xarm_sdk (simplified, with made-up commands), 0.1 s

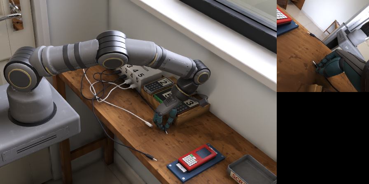R 419 -222 812, 0 0 -100, -97 24 0, 4, tips 16 30 105, 18 48 106, 3 45 105. Base. Camera -267 -941 1689, 50 63 -60, 81 -59 5
arm.set_servo_cartesian([419.1, -222.3, 812.3, 179.8, 0.0, -104.0])
arm.set_gripper_position(39)
arm.move_thumb(15.7, 29.9, 104.6)
arm.move_index(18.1, 47.6, 105.5)
arm.move_middle(3.0, 44.8, 105.4)
base.move(0.0, 0.0, 0.0)

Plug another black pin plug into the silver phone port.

arm.set_servo_cartesian([419.0, -222.2, 812.1, 179.8, 0.1, -104.0])
arm.set_gripper_position(30)
arm.move_thumb(16.7, 29.9, 104.6)
arm.move_index(18.1, 47.6, 106.5)
arm.move_middle(3.0, 45.8, 105.4)
base.move(0.1, 0.0, 0.0)
